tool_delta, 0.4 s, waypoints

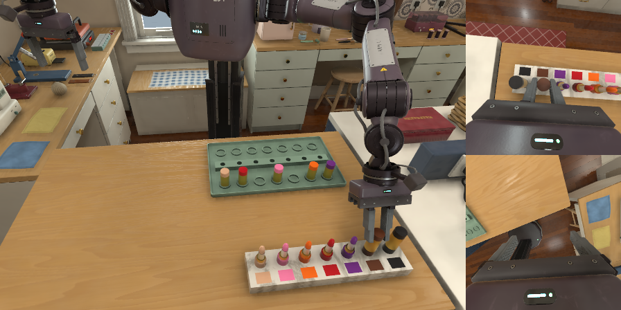R -444 317 718, 0 100 0, -98 0 18, 110. L 315 524 340, 6 87 -50, -99 0 -12, 25. Base. Camera 1500, 1 66 75, 100 -1 0

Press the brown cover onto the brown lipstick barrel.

R500499500 L500500500500500500475 B500500500
